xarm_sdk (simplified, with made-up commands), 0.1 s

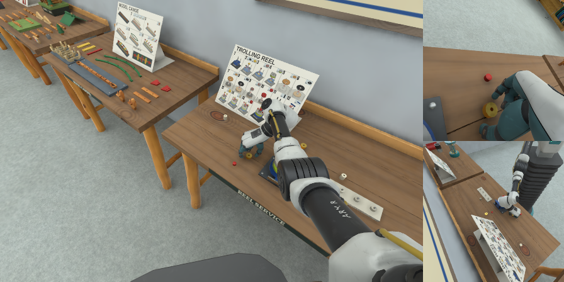R 545 -262 869, 0 0 -100, 9 100 0, 31, tips 15 15 124, 15 77 125, 6 44 74, -10 40 66, -22 39 59. Base. Camera 69 -18 1554, 64 -11 -76, -18 -98 0
arm.set_servo_cartesian([545.2, -262.1, 868.6, 179.8, -0.2, 174.7])
arm.set_gripper_position(274)
arm.move_thumb(14.6, 14.7, 124.4)
arm.move_index(14.8, 77.5, 125.5)
arm.move_middle(6.4, 43.7, 74.4)
arm.move_ring(-9.8, 40.2, 65.9)
arm.move_little(-21.6, 39.1, 59.2)
base.move(0.0, 0.0, 0.0)

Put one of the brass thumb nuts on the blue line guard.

arm.set_servo_cartesian([545.0, -262.9, 867.9, 179.9, -0.2, 174.6])
arm.set_gripper_position(238)
arm.move_thumb(14.6, 16.7, 124.4)
arm.move_index(14.8, 73.5, 125.5)
arm.move_middle(5.4, 43.7, 74.4)
arm.move_ring(-9.8, 40.2, 66.9)
arm.move_little(-21.1, 39.1, 59.3)
base.move(0.0, 0.2, 0.0)
